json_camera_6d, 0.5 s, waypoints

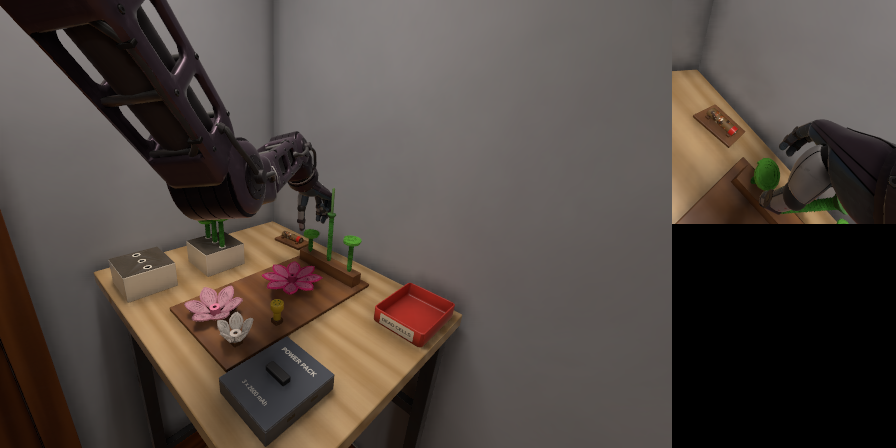R -57 -5 764, -7 92 38, 57 -27 77, 54, tips 13 6 104, 20 73 105, 5 73 105, -9 34 55, -18 32 50. Base. Camera 402, 7 -92 -38
{"arm": {"position": [-0.057, -0.005, 0.764], "rotation": [-0.816, -0.274, 0.509, 0.573, -0.272, 0.773], "gripper": 0.054, "thumb": [0.013, 0.006, 0.104], "index": [0.020, 0.073, 0.105], "middle": [0.005, 0.073, 0.105], "ring": [-0.009, 0.034, 0.055], "little": [-0.018, 0.032, 0.050]}, "base": [0.000, 0.000, 0.000]}

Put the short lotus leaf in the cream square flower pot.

{"arm": {"position": [-0.056, 0.020, 0.775], "rotation": [-0.816, -0.273, 0.509, 0.573, -0.270, 0.774], "gripper": 0.040, "thumb": [0.013, 0.013, 0.105], "index": [0.020, 0.064, 0.105], "middle": [0.005, 0.064, 0.105], "ring": [-0.009, 0.034, 0.055], "little": [-0.018, 0.032, 0.049]}, "base": [0.000, 0.000, 0.000]}
